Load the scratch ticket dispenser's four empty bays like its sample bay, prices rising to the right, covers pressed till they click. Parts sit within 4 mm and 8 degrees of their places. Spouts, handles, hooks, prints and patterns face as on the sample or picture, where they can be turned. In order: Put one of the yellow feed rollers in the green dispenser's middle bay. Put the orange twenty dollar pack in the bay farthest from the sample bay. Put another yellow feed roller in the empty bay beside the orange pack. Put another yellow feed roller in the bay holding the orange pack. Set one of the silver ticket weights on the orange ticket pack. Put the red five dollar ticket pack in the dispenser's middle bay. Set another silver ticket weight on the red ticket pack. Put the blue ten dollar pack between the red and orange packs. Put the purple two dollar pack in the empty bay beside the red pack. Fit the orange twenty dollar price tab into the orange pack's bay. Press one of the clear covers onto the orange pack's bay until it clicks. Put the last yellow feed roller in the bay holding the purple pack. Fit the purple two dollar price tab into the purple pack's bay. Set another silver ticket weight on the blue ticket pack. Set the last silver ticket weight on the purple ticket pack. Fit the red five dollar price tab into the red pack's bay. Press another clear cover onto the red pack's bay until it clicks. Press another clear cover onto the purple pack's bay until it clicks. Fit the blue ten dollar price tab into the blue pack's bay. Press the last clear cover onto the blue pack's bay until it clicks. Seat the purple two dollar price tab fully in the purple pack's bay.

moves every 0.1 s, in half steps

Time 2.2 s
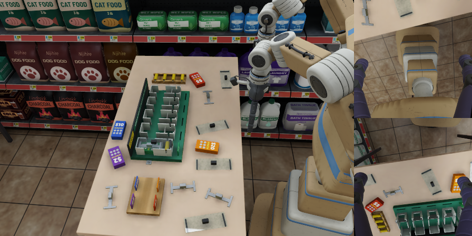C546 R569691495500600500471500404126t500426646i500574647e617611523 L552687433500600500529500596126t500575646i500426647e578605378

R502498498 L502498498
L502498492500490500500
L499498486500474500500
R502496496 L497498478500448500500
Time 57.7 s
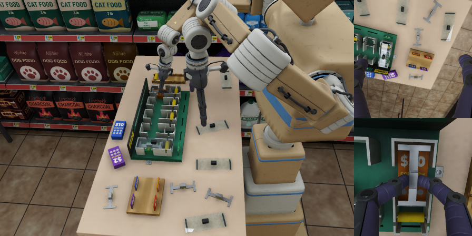C546 R463745534480598503510499600007t500488645i500512646e515642554 L504658416500600500520500402126t500575646i500426647e533586370

R504506498
R504504498
hold
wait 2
R502498500t500511495i500483492
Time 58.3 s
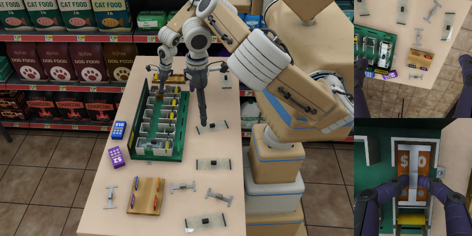C546 R463746534480598503510499600007t500488645i500512646e515643554 L504658416500600500520500402126t500575646i500426647e533586370

R502496500t500501500i500498500
Rt500498500i500502500
Rt500496500i500504500
Rt500491500i500509500
Rt500476500i500524500
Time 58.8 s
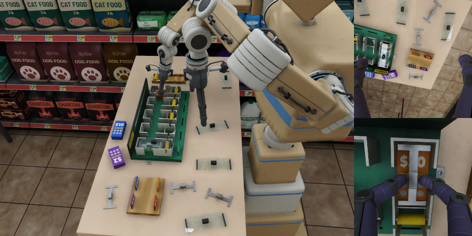C546 R463746534480598503510499600020t500481645i500518646e515643554 L504658416500600500520500402126t500575646i500426647e533586370

Rt500477500i500523500
Rt500484500i500517500
hold
hold
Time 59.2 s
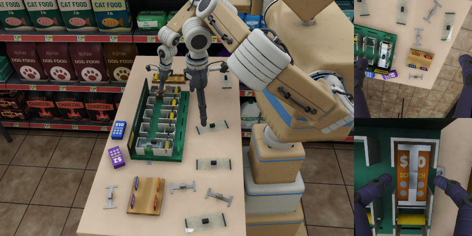C546 R463746534480598503510499600060t500462646i500538646e515643554 L504658416500600500520500402126t500575646i500426647e533586370

R504492500
R504486500
R506472502
R514454507
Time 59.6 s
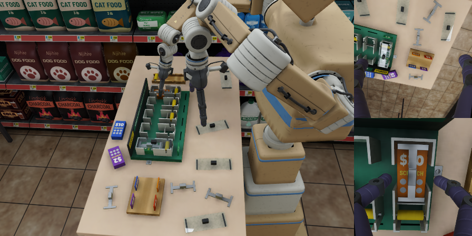C546 R464743535480598503510499600060t500462646i500538646e516641555 L504658416500600500520500402126t500575646i500426647e533586370

R536448526496508498500
R565464552490528493500
R586482571483550487500
R595498581479568481500
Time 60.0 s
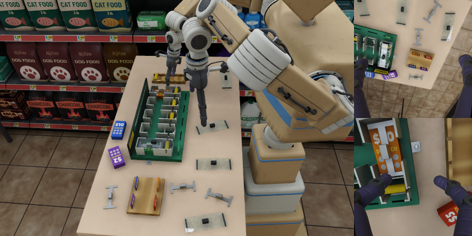C546 R477736546485599499534506594060t500462646i500538646e524636569 L504658416500600500520500402126t500575646i500426647e533586370

R593506579477576475500
R593514579478582471500
R588518573482578471500
R584522569486570473500
